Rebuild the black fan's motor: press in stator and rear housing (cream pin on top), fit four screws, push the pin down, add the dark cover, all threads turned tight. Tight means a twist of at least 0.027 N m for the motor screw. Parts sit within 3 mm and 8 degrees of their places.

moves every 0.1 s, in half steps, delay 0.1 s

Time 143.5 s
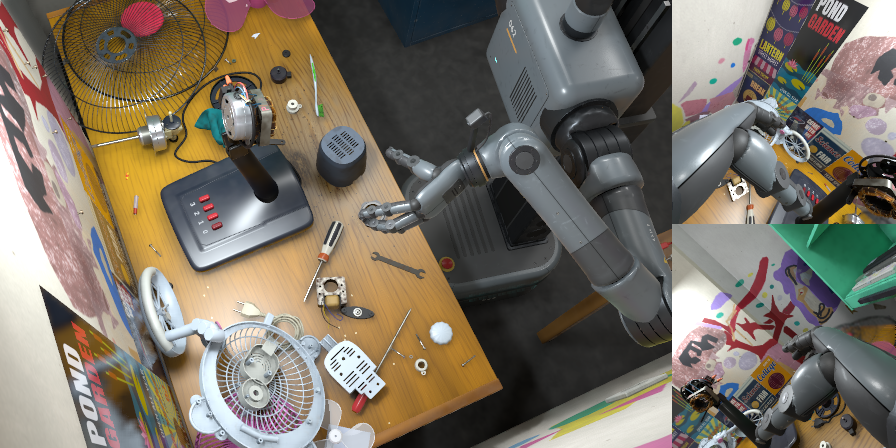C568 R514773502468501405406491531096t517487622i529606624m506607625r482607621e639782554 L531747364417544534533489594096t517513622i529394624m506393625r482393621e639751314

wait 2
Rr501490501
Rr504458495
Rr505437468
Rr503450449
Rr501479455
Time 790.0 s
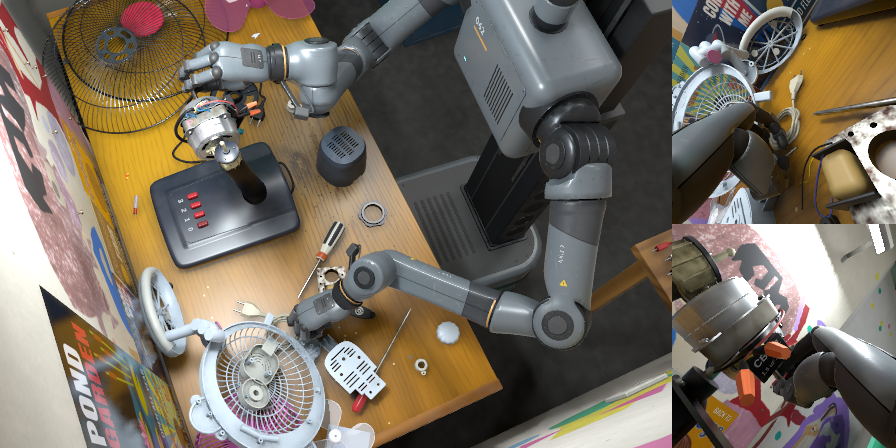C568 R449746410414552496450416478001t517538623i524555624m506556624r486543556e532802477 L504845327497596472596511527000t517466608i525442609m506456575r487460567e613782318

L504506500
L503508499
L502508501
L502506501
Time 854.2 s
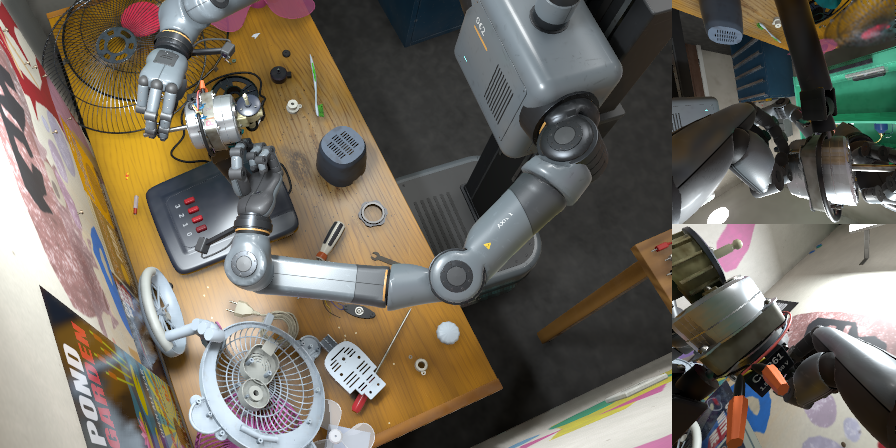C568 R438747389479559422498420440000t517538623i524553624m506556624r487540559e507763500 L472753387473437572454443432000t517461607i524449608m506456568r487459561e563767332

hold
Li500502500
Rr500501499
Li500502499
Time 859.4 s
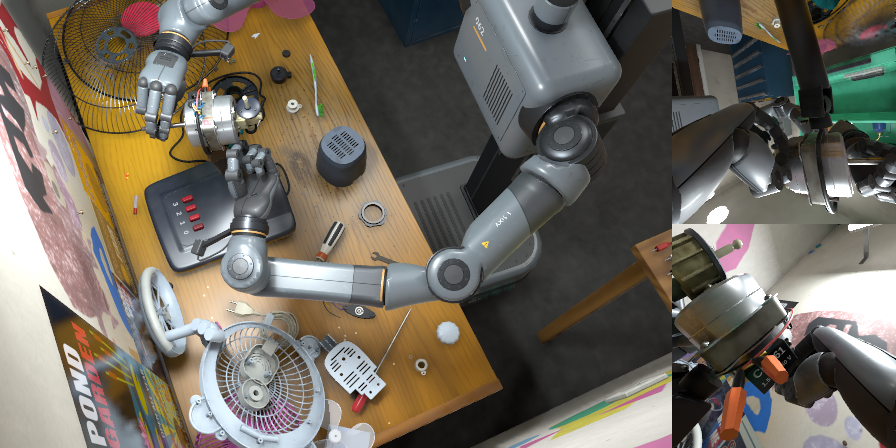C568 R438748388480558421498419441000t515540622i524547622m506548622r486543556e507763500 L471752386472437572454443432000t516460607i524451608m506455565r487458559e562766333

Li500504497m500500499r500500499
Lt502495498
Lt502494498i500505497m500500499r500499498
Lt502496498i500504498m500500499
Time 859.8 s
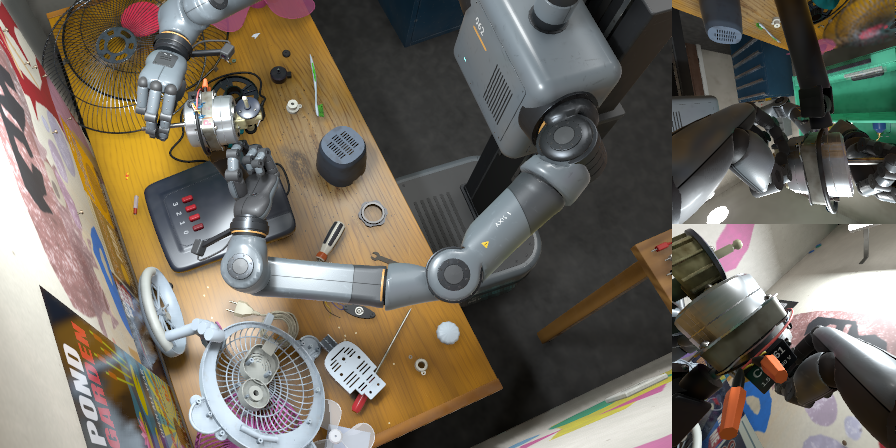C568 R438748388479558421498419441000t515540622i524547622m506548622r486543556e507763500 L471752386472437572454443432000t517460607i524451608m506455564r487458557e562766333

Lt501498499i500502499
Lm500500501r500500501
Lt502496498i500503498r500501501
Lt501497499i500502499
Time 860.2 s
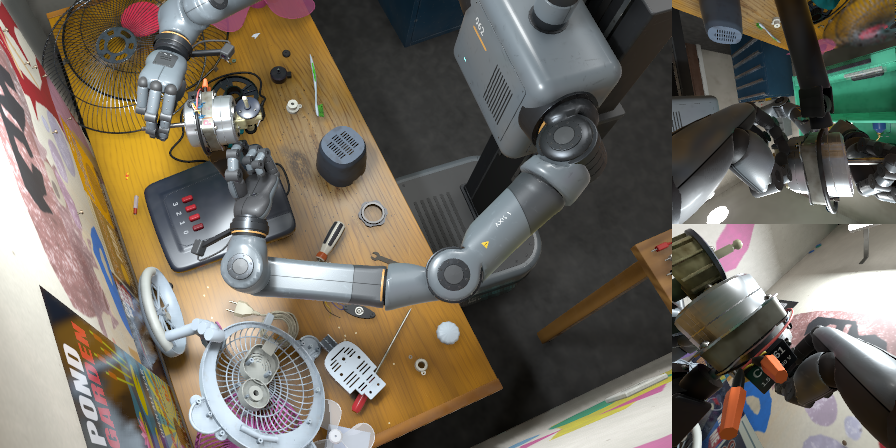C568 R438748388479558421498419441000t515540622i524547622m506548622r486543556e507763500 L471752386472437572454443432000t516460607i524451608m506455565r486457557e562766333

Li500503499
Lt502496498i500503498
Lt502497499i500502499
Lt502496499i500503498
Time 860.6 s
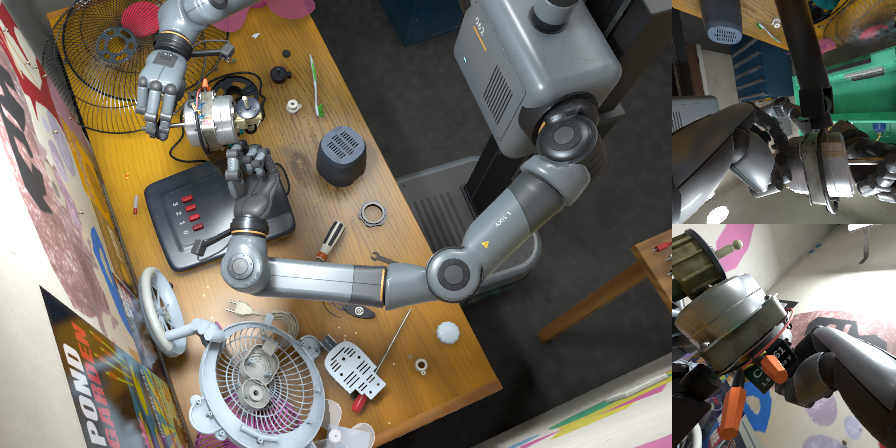C568 R438748389479558421498419441000t515540622i524547622m506548622r486543556e507763500 L471752386472437572454443432000t517460607i524451608m506455565r487458558e562766333

Lt502495498i500504498m500500499
Lt501496498i500503498r500499499
Lt501497499i500502499
Lm500500501r500500501
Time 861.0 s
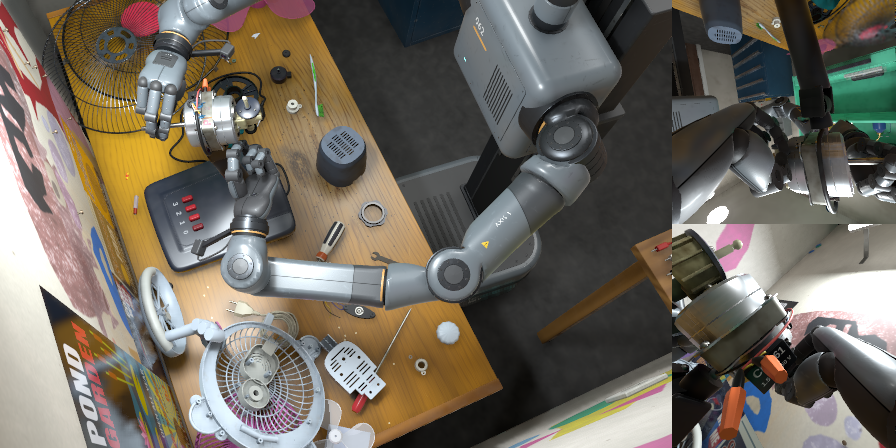C568 R438748389479558421498419441000t515540622i524547622m506548622r486543556e507763500 L471752386472437572454443432000t516460607i524451608m506455564r486457557e562766333

hold
hold
hold
hold
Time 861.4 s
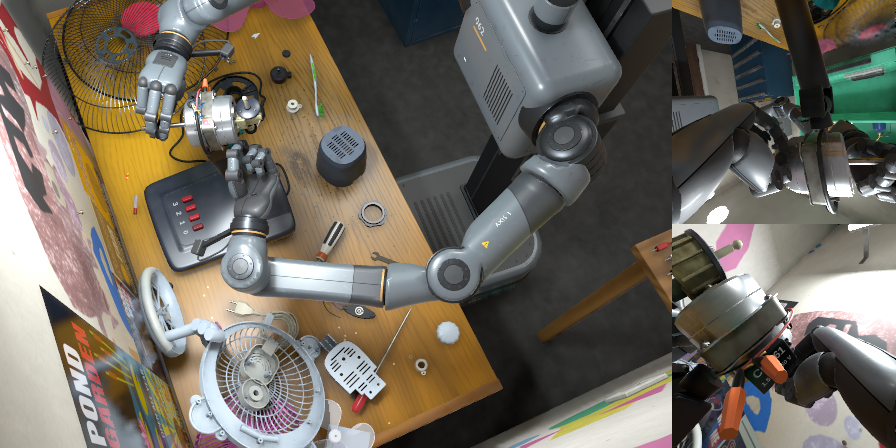C568 R438748388479558421498419441000t515540622i524547622m506548622r486543556e507763500 L471752386472437572454443432000t516460607i524451608m506455565r487458558e562766333

hold
hold
hold
hold
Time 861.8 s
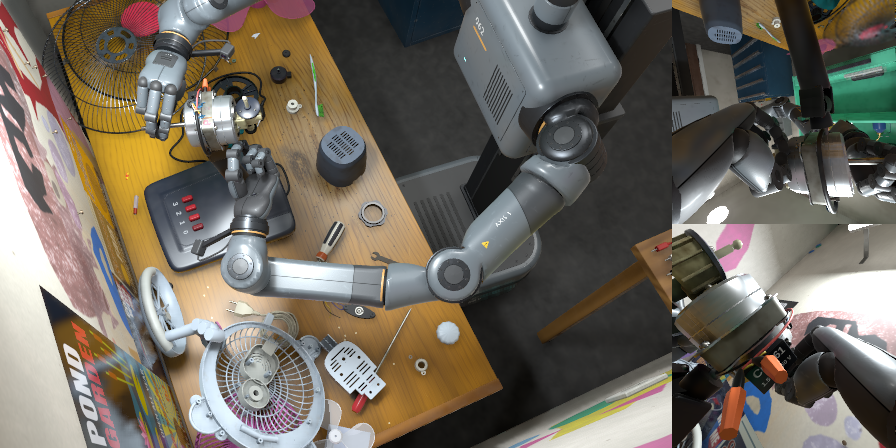C568 R438748388479558421498419441000t515540622i524547622m506548622r486543556e507763500 L471752386472437572454443432000t516460607i524451608m506455565r487458558e562766333

hold
hold
hold
hold
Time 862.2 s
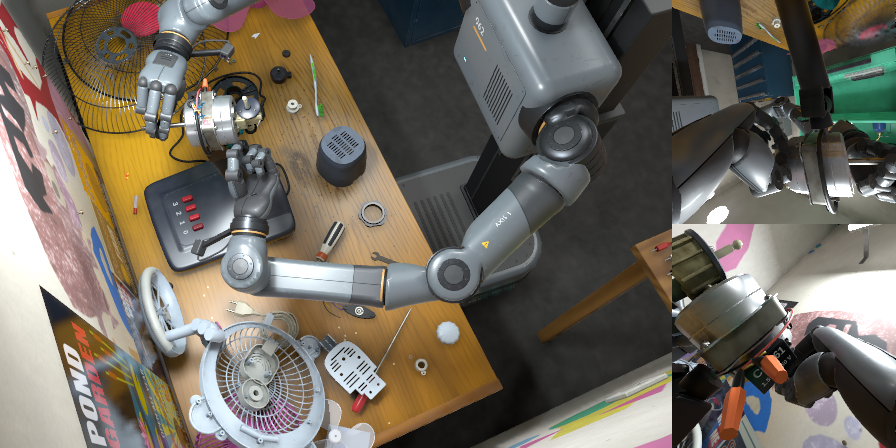C568 R438748388479558421498419441000t515540622i524547622m506548622r486543556e507763500 L471752386472437572454443432000t516460607i524451608m506455565r487458558e562766333

hold
hold
hold
hold
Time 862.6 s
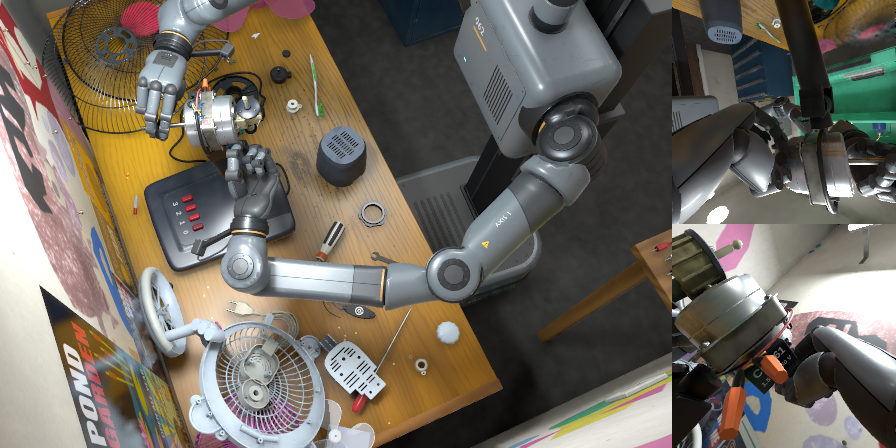C568 R438748388479558421498419441000t515540622i524547622m506548622r486543556e507763500 L471752386472437572454443432000t516460607i524451608m506455565r487458558e562766333

hold
hold
hold
hold
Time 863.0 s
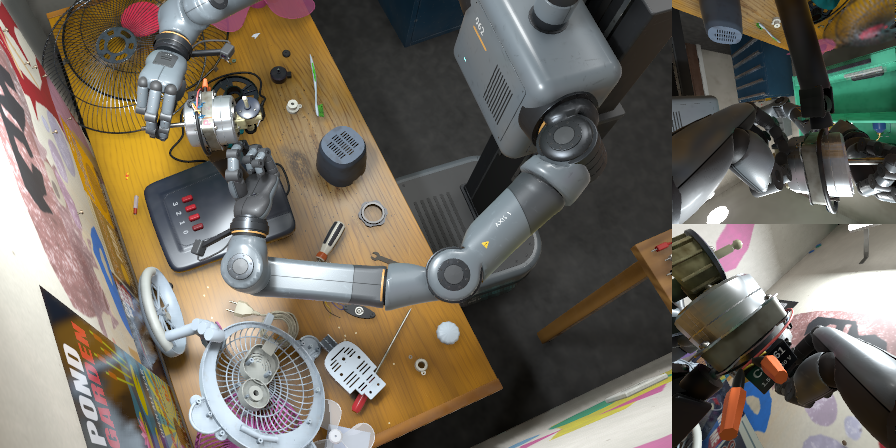C568 R438748388479558421498419441000t515540622i524547622m506548622r486543556e507763500 L471752386472437572454443432000t516460607i524451608m506455565r487458558e562766333

hold
hold
L503496502
hold
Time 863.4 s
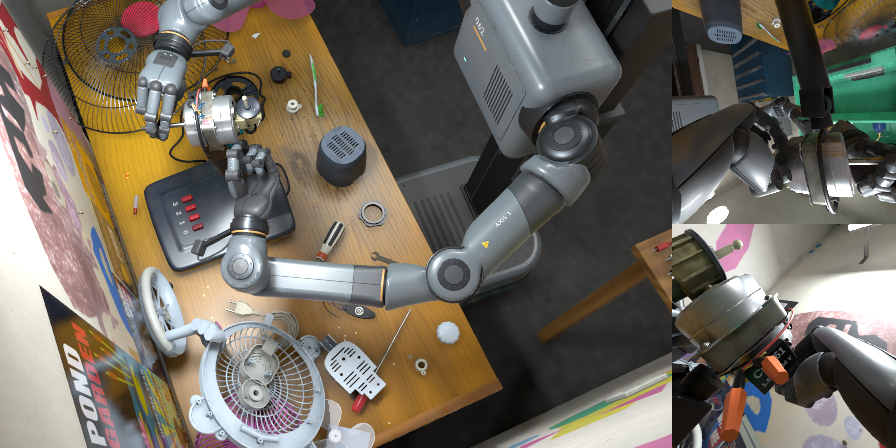C568 R438748388479558421498420441000t515540622i524547622m506548622r486543556e507763500 L471752386472437572454443432000t516460607i524450609m506455565r487458558e562766333

hold
hold
hold
hold
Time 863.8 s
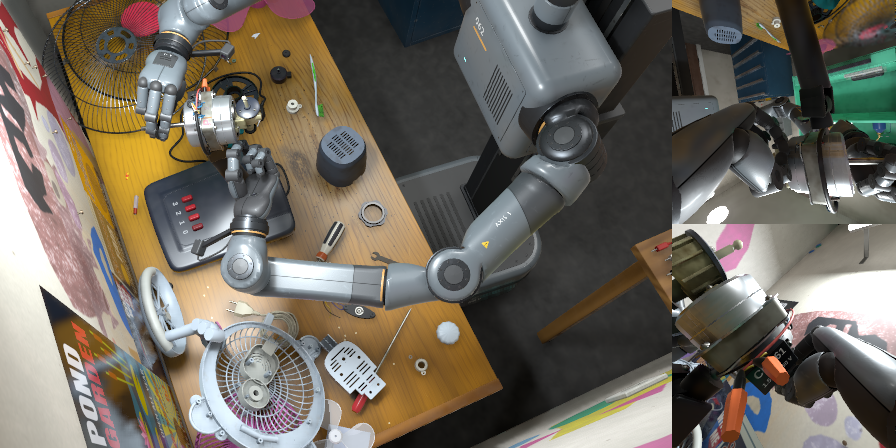C568 R438748388479558421498420441000t515540622i524547622m506548622r486543556e507763500 L471752386472437572454443432000t516460607i524450609m506455565r487458558e562766333

hold
hold
hold
hold
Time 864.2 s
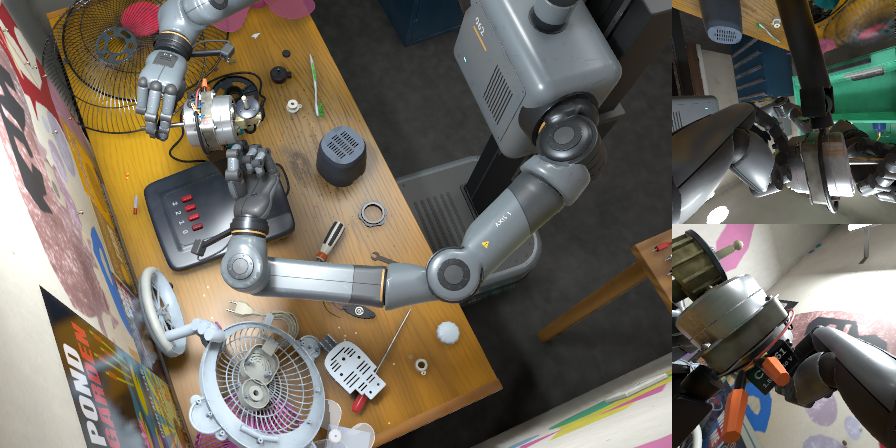C568 R438748388479558421498419441000t515540622i524548622m506548622r486543556e507763500 L471752386472437572454443432000t516460607i524450609m506455565r487458558e562766333

hold
hold
hold
hold
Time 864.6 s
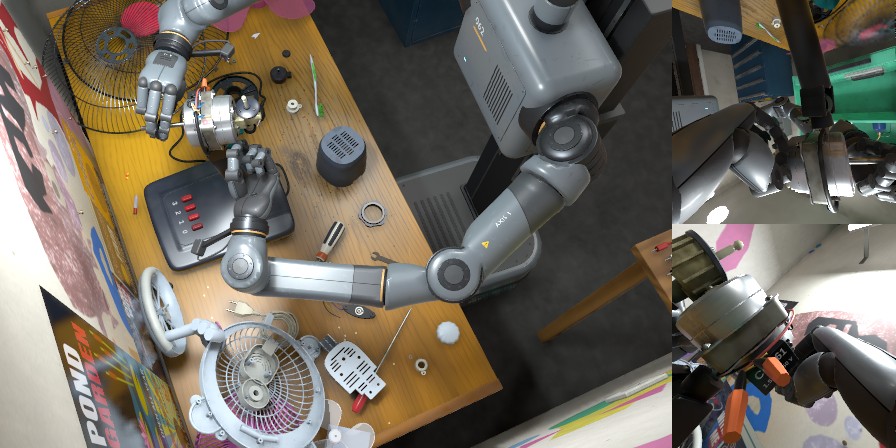C568 R438748388479558421498419441000t515540622i524548622m506548622r486543556e507763500 L471752386472437572454443432000t516460607i524450609m506455565r487458558e562766333

hold
hold
hold
hold
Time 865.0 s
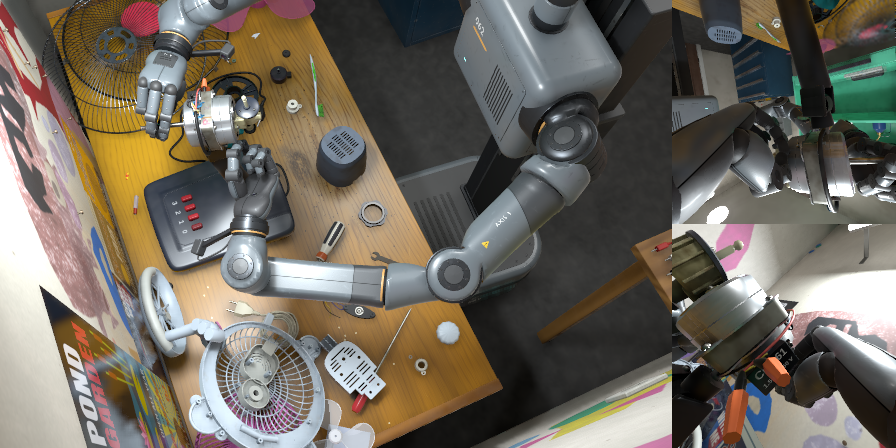C568 R438748388479558421498419441000t515540622i524548622m506548622r486543556e507763500 L471752386472437572454443432000t516460607i524450609m506455565r487458558e562766333

hold
hold
hold
hold
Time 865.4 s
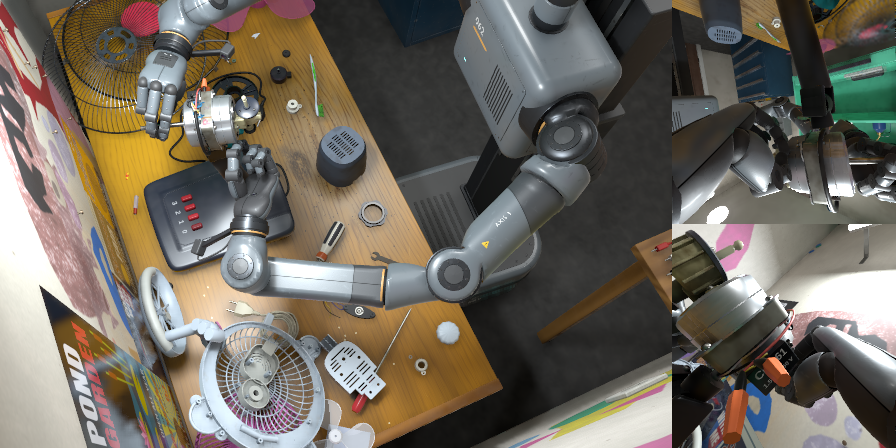C568 R438748388479558421498419441000t515540622i524548622m506548622r486543556e507763500 L471752386472437572454443432000t516460607i524450609m506455565r487458558e562766333

hold
hold
hold
hold
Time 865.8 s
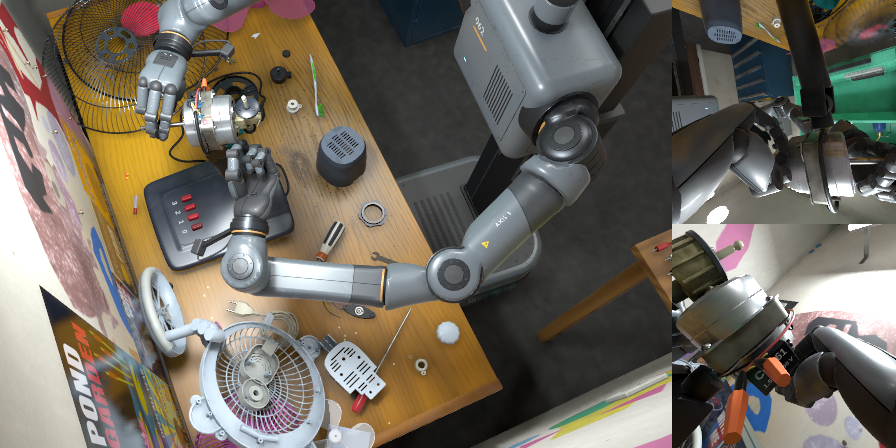C568 R438748388479558421498419441000t515540622i524548622m506548622r486543556e507763500 L471752386472437572454443432000t516460607i524450609m506455565r487458558e562766333

hold
hold
hold
hold
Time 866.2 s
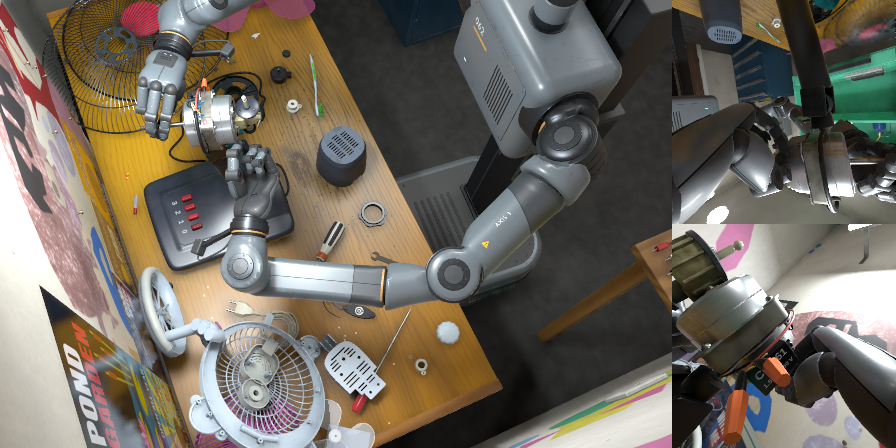C568 R438748388479558421498419441000t515540622i524548622m506548622r486543556e507763500 L471752386472437572454443432000t516460607i524450609m506455565r487458558e562766333

hold
hold
hold
hold
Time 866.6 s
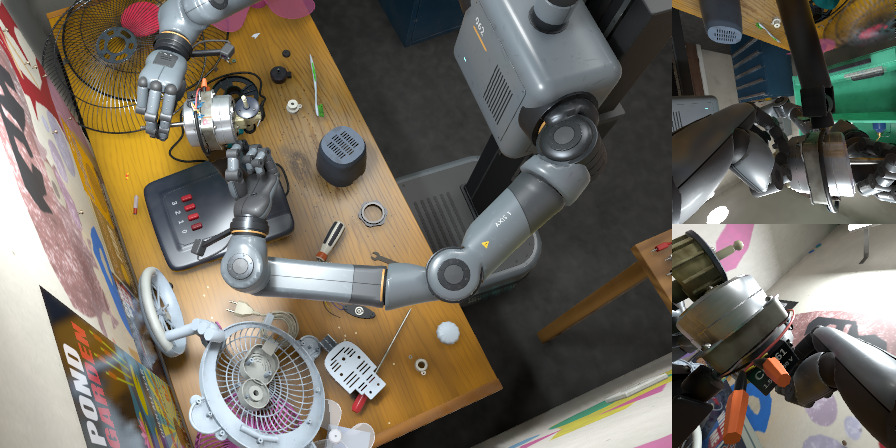C568 R438748388479558421498419441000t515540622i524548622m506548622r486543556e507763500 L471752386472437572454443432000t516460607i524450609m506455565r487458558e562766333

hold
hold
hold
hold
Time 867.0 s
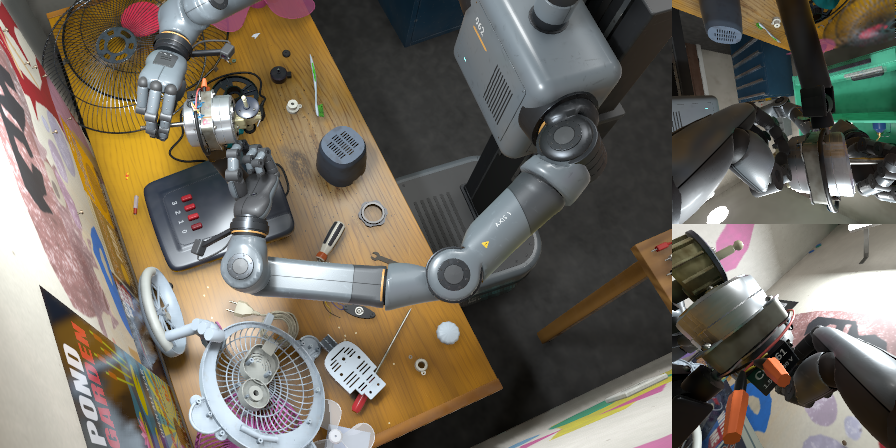C568 R438748388479558421498419441000t515540622i524548622m506548622r486543556e507763500 L471752386472437572454443432000t516460607i524450609m506455565r487458558e562766333

hold
hold
hold
hold
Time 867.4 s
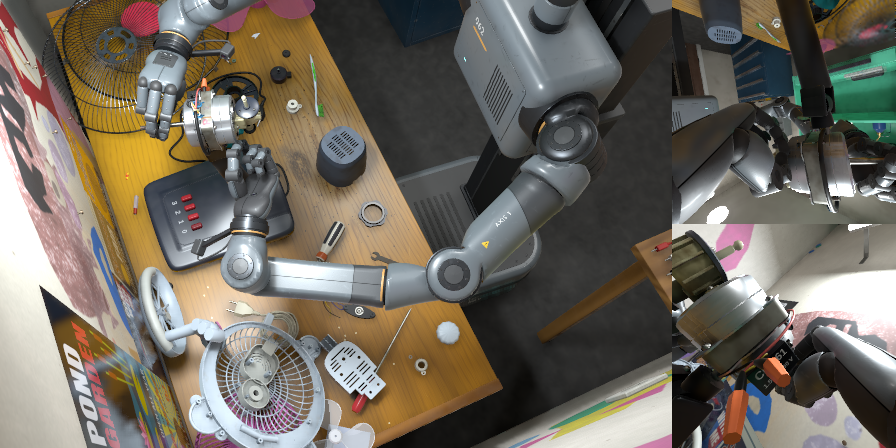C568 R438748388479558421498419441000t515540622i524548622m506548622r486543556e507763500 L471752386472437572454443432000t516460607i524450609m506455565r487458558e562766333

hold
hold
hold
hold
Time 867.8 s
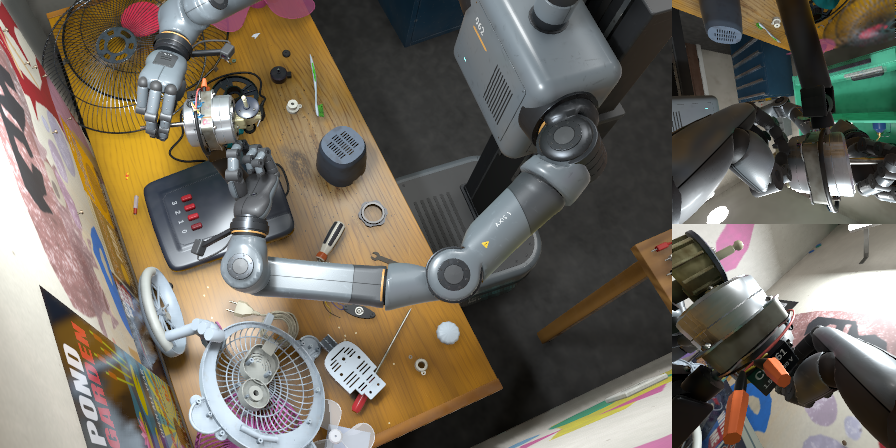C568 R438748388479558421498419441000t515540622i524548622m506547622r486543556e507763500 L471752386472437572454443432000t516460607i524450609m506455565r487458558e562766333

hold
hold
hold
hold
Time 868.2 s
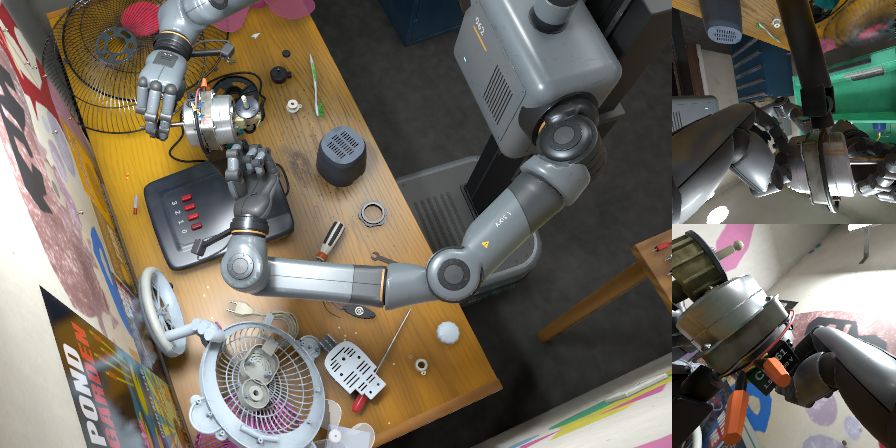C568 R438748388479558421498419441000t515540622i524548622m506547622r486543556e507763500 L471752386472437572454443432000t516460607i524450609m506455565r487458558e562766333

hold
hold
hold
hold
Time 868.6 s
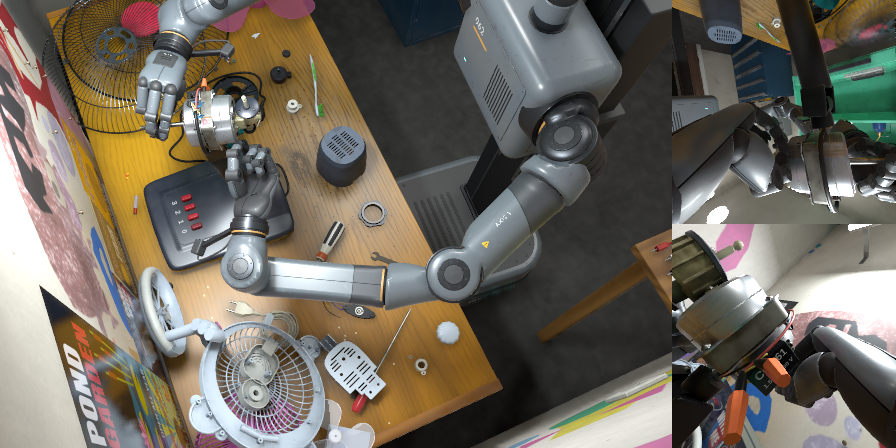C568 R438748388479558421498419441000t515540622i524548622m506547622r486543556e507763500 L471752386472437572454443432000t516460607i524450609m506455565r487458558e562766333

hold
hold
hold
hold
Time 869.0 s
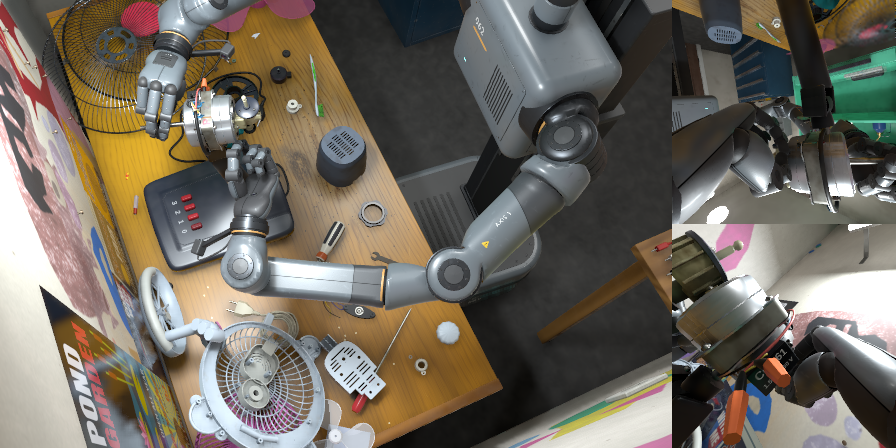C568 R438748388479558421498419441000t515540622i524548622m506547622r486543556e507763500 L471752386472437572454443432000t516460607i524450609m506455565r487458558e562766333

hold
hold
hold
hold
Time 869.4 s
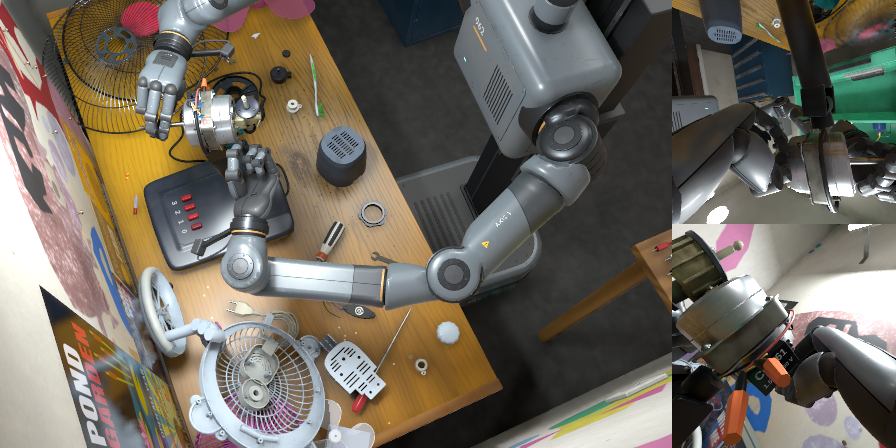C568 R438748388479558421498419441000t515540622i524548622m506547622r486543556e507763500 L471752386472437572454443432000t516460607i524450609m506455565r487458558e562766333

hold
hold
hold
hold
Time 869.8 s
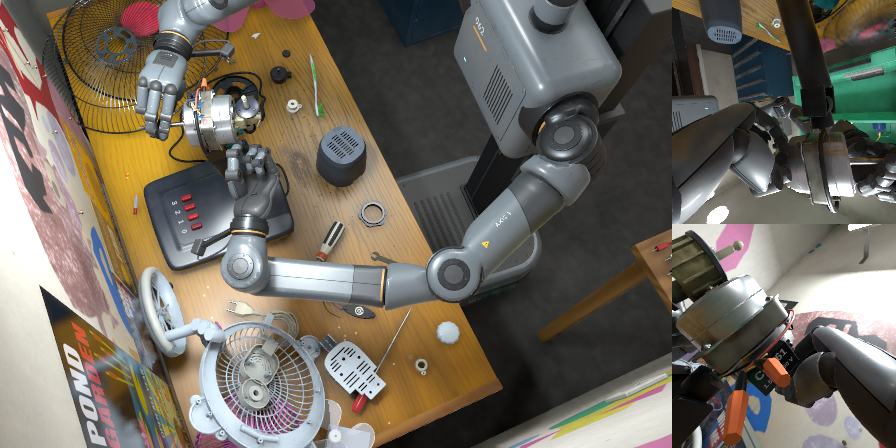C568 R438748388479558421498419441000t515540622i524548622m506547622r486543556e507763500 L471752386472437572454443432000t516460607i524450609m506455565r487458558e562766333

hold
hold
hold
hold
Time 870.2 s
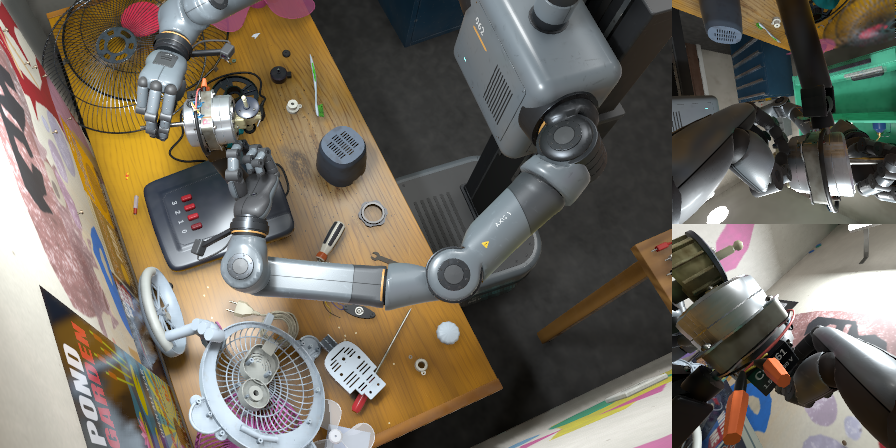C568 R438748388479558421498419441000t515540622i524548622m506547622r486543556e507763500 L471752386472437572454443432000t516460607i524450609m506455565r487458558e562766333

hold
hold
hold
hold
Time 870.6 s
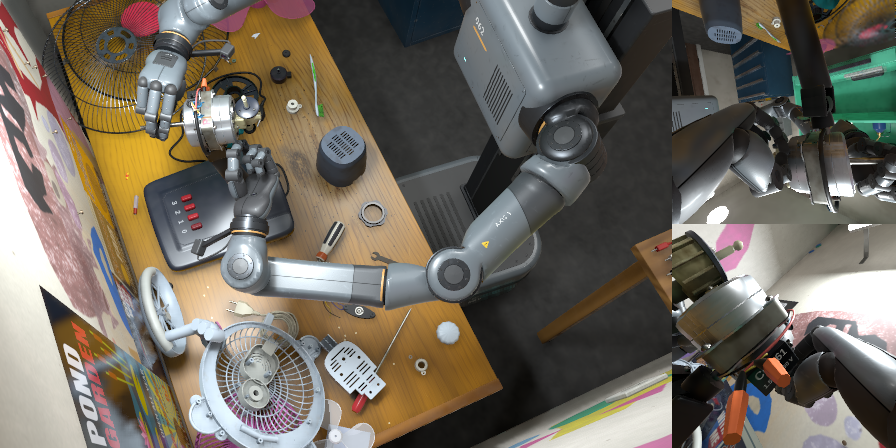C568 R438748388479558421498419441000t515540622i524548622m506547622r486543556e507763500 L471752386472437572454443432000t516460607i524450609m506455565r487458558e562766333

hold
hold
hold
hold
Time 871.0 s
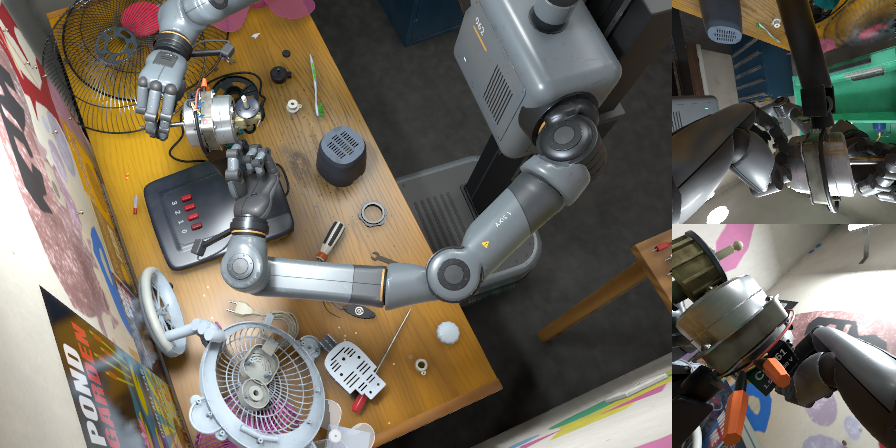C568 R438748388479558421498419441000t515540622i524548622m506547622r486543556e507763500 L471752386472437572454443432000t516460607i524450609m506455565r487458558e562766333

hold
hold
hold
hold
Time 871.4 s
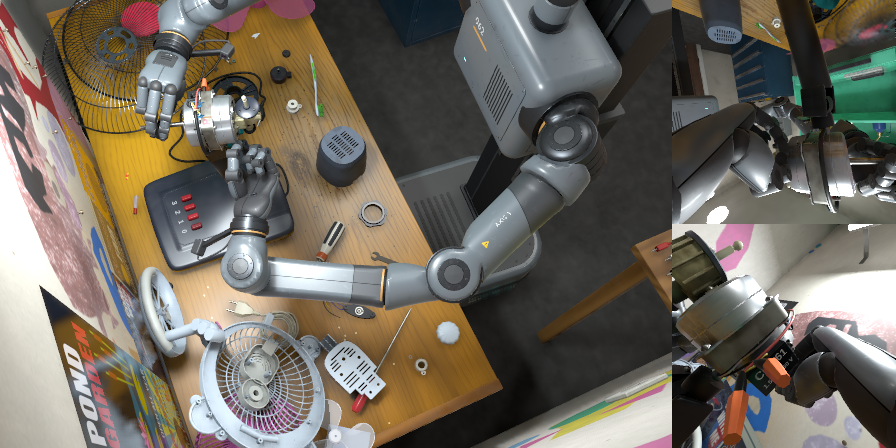C568 R438748388479558421498419441000t515540622i524548622m506547622r486543556e507763500 L471752386472437572454443432000t516460607i524450609m506455565r487458558e562766333

hold
hold
hold
hold
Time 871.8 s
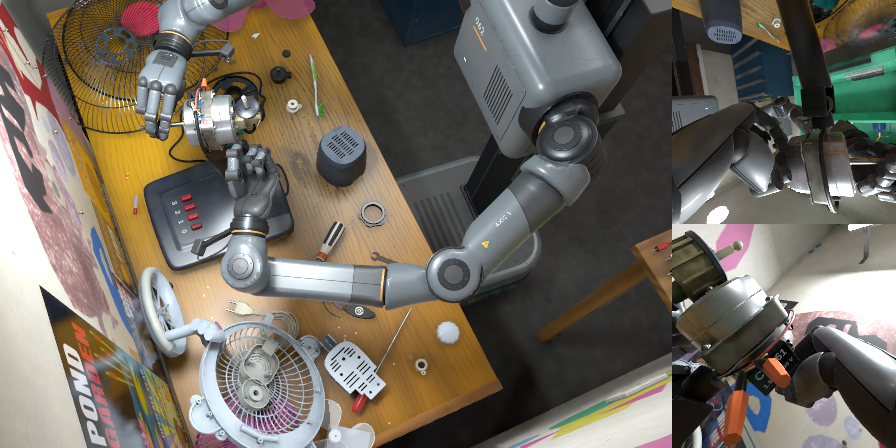C568 R438748388479558421498419441000t515540622i524548622m506547622r486543556e507763500 L471752386472437572454443432000t516460607i524450609m506455565r487458558e562766333

hold
hold
hold
hold
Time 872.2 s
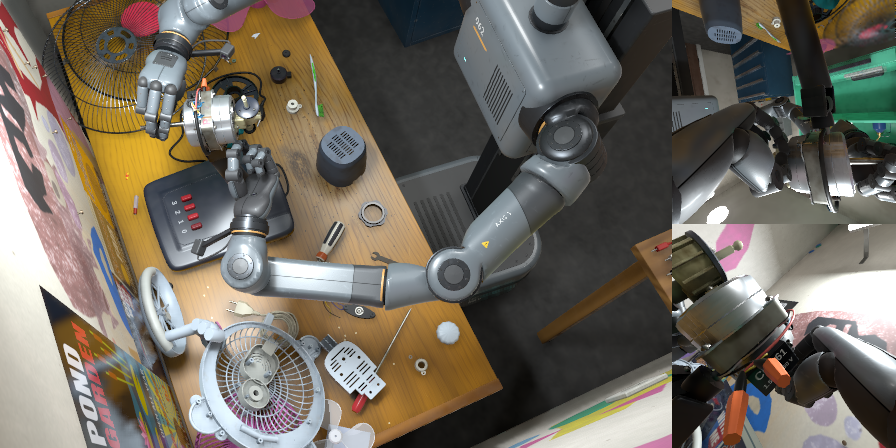C568 R438748388479558421498419441000t515540622i524548622m506547622r486543556e507763500 L471752386472437572454443432000t516460607i524450609m506455565r487458558e562766333

hold
hold
hold
hold
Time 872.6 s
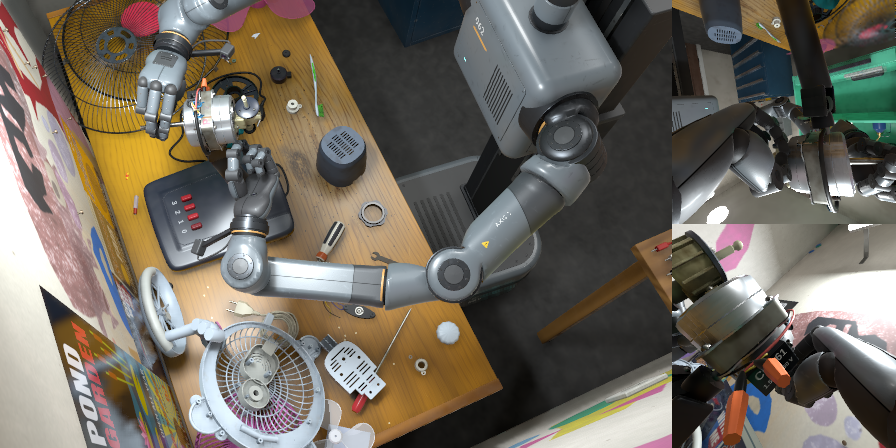C568 R438748388479558421498419441000t515540622i524548622m506547622r486543556e507763500 L471752386472437572454443432000t516460607i524450609m506455565r487458558e562766333

hold
hold
hold
hold
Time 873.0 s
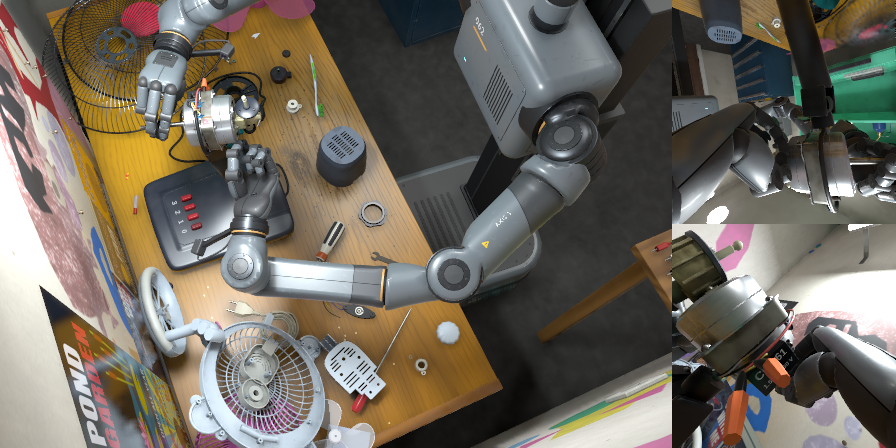C568 R438748388479558421498419441000t515540622i524548622m506547622r486543556e507763500 L471752386472437572454443432000t516460607i524450609m506455565r487458558e562766333

hold
hold
hold
hold
